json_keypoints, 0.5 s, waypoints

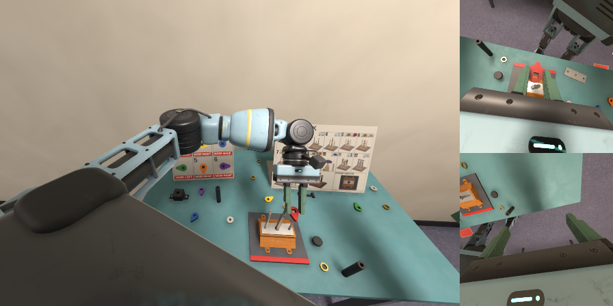R 446 -344 316, 1 1 -100, 42 -91 -1, 109. L 369 -17 208, -60 -29 -74, -42 91 -1, 26. Base. Camera 91 39 599, 68 35 -65, 46 -89 0
{"right": {"points": [445.0, -345.5, 436.1, 419.2, -285.1, 316.7, 472.9, -402.7, 315.6]}, "left": {"points": [441.9, 17.3, 297.5, 359.8, 3.6, 208.0, 378.8, -37.9, 208.6]}, "base": [0.0, 0.0, 0.000]}

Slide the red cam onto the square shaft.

{"right": {"points": [445.0, -345.1, 436.3, 419.1, -284.7, 316.9, 472.8, -402.3, 315.7]}, "left": {"points": [453.2, 35.1, 279.0, 371.7, 19.8, 189.9, 388.7, -17.2, 190.0]}, "base": [-0.1, -0.2, 0.000]}
